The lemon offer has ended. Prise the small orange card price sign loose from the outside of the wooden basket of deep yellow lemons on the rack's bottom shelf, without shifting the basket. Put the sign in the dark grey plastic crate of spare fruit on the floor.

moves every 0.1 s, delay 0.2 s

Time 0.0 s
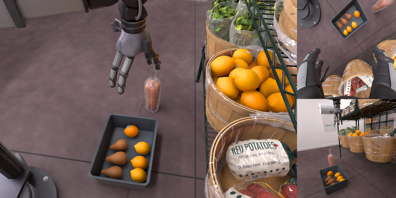C548 R492602365500600500570500571126t518426647i518574647m482574647r482426647e469540357

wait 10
R502500502500499500500t500506500i500494500m500494500r500506500
R504500504499497499500t500512500i500489500m500489500r500511500
R507500508498494498500t500511500i500489500m500489500r500511500
R510500511497490498500t500509499i500490499m500490499r500510499
R514500515496487497500t500506500i500489500m500489500r500511500
R517499518495485497500t500505500i500489500m500489500r500511500
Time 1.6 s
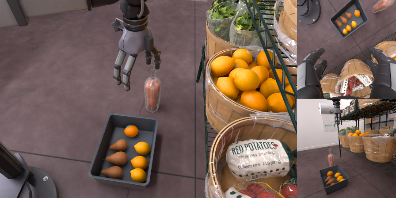C548 R495602368503600497564500577106t518439647i518561647m482561647r482439647e470540361

R519499521494484497500t500505500i500488500m500488500r500512500
R520499522494484496500t500507500i500489498m500489498r500511498
R520498523494483496500t500508500i500489493m500489493r500511493
R520498523494483497500t500508500i500488487m500488487r500512487
R521498523494483497500t500509497i500488486m500488486r500512486
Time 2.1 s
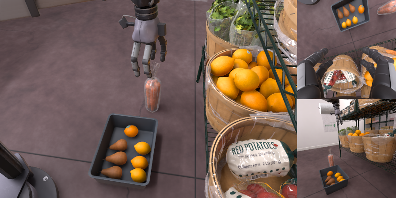C548 R505601379511599489539506592077t518449647i518543644m482543644r482457644e476540375

R521497523494483497500t500509494i500489491m500489491r500511491
R521497523494483497500t500509491i500489496m500489496r500511496
R522496524493483497500t500510488i500490499m500490499r500510499
R522496524493484497500t500511489i500494499m500494499r500506499
R522496525493484497500t500509494i500494500m500494500r500506500
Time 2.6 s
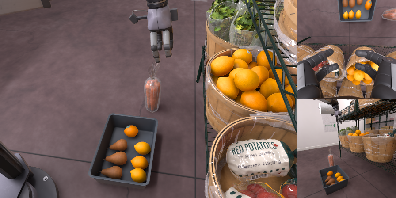C548 R517599391521596482509516598044t518465637i518525631m482525631r482475631e482540390

R521495526492484497500t500507498i500495500m500495500r500505500
R522495526492484497500t500505500
R522495526492484498500t500505500
R522495526492484498500t500507500
R522494526492484498500
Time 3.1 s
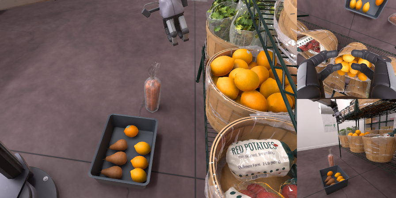C548 R529597405531592476481531593026t518476631i518518631m482518631r482482631e488540406

R522493527491484498500t500501499i500498499m500498499r500502499
R522493528491485498500t500502498i500494497m500494497r500506497
R522493528491485498500t500501500i500501500m500501500r500499500
R522493528490485498500i500502501m500502501r500498501
R523492529490484498500t500501501
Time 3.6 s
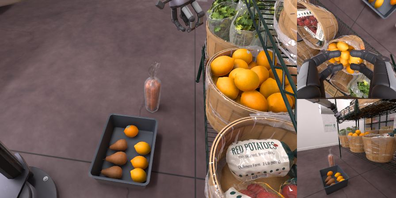C548 R541593420542586472457546578017t518482630i518515629m482515629r482485629e495540422

R523492529490485498500
R522492530490485498500
R521492529490486499500
R520492528489486499500
R517493524491489499500
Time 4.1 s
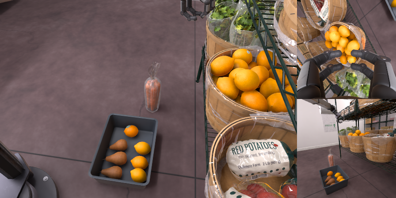C548 R553589435553579469440560553019t518483631i518517631m482517631r482483631e501540439

R514494520493491499500
R509496513495494499500
R506497508497496499500
hold
hold
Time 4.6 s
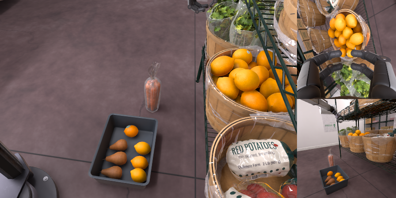C548 R560586445558575468434567536019t518483631i518517631m482517631r482483631e504540448

R500500500
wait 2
R500503500
R500508500e500508500
R500514500e500513500
R500518500e500518500
R500523500e501520499
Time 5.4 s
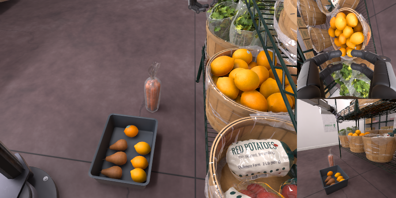C548 R560588445559575468434567535019t518483631i518517631m482517631r482483631e504543448

R500528500e502522499
R500528500e502522499
R500527500e501522499
R500526500e500522499
R500527500e501522499
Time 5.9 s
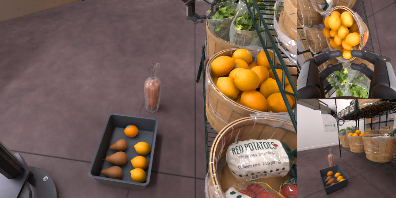C548 R560601445558576469434565536019t518483631i518517631m482517631r482483631e505555448

R500526500e500522499
R500526500e500522500
R500525500e500522500
R500526500e501522499
R500526500e500522500
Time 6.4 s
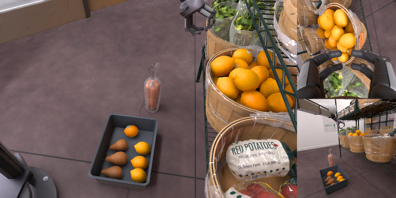C548 R560613445558576469433565536019t518483631i518517631m482517631r482483631e505568448

R500527500e501522499
R500526500e501522500
R500526500e500522500
R500525500e500522500
R500526500e500522500
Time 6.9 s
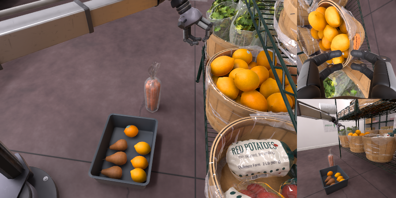C548 R560626445557576469433565536019t518483631i518517631m482517631r482483631e505580448

R500525500e500522500
R500521500e498522501
R500515500e497518501
R500509500e499510500
hold
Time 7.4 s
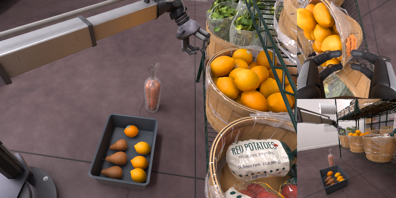C548 R560637445559575468434567536019t518483631i518517631m482517631r482483631e504592448

hold
hold
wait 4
R502500499
R504501498
R508501496500500501500
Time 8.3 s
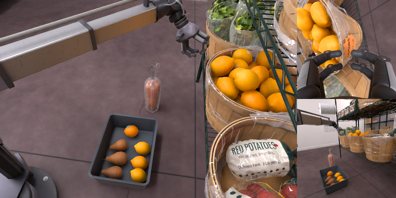C548 R560639445559575468435567536019t518483631i518517631m482517631r482483631e505593448

R512502494
R516504492502500503500
R516507492503500504500
R513509494504500506500
R509511496504499508500
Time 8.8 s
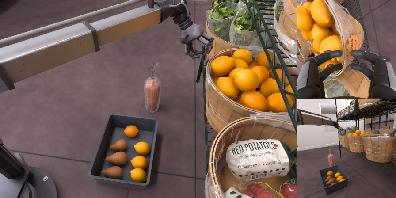C548 R566640442556577470432564537019t518483631i518517631m482517631r482483631e512593445

R505509497503500507500
R501506499502500504500
R500503500501500502500
hold
hold
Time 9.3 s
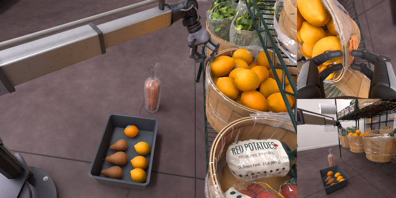C548 R569644440548584474426555540019t518483631i518517631m482517631r482483631e519593442

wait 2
Rt500504500i500497500m500497500r500503500
Rt500506500i500495500m500495500r500505500
Ri500495500m500495500r500505500
Rt500504500i500495500m500495500r500505500
Rt500503500i500495500m500495500r500505500
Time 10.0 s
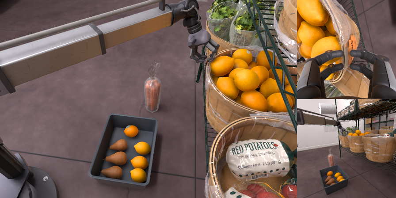C548 R569645440548584474426554540010t518488631i518514631m482514631r482486631e519593442

Rt500503500i500495500m500495500r500505500
Rt500504500i500495500m500495500r500505500
Rt500504500i500495500m500498500r500505500
Rt500502498i500495497m500495497r500504497
Rt500506494i500488491m500487491r500511491
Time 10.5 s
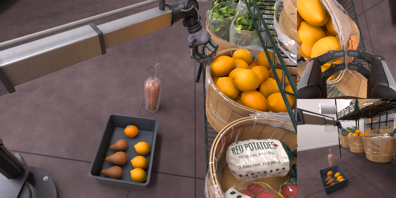C548 R569645441548584474426554540002t518491632i518509632m482509632r482492632e519593442

Rt500511491i500481486m500481486r500517487
Rt500512491i500480486m500480486r500518487
hold
R501498499i500480486
R500497500t500509493m500480486
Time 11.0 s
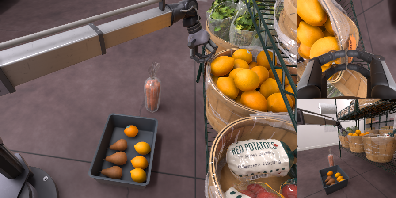C548 R568645441547584474426553540000t518493629i518509630m482509630r482494630e519593442

R498497501499500498500
R496497502
R493497504i500480485m500480485
R491496505
R488498507
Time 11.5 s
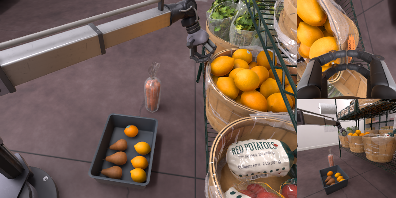C548 R567645441548584474426555540000t518494629i518507631m482508631r482495629e517593443

R488501507i500482486m500481486
R484500508
R482500509
R486500508
R491500505
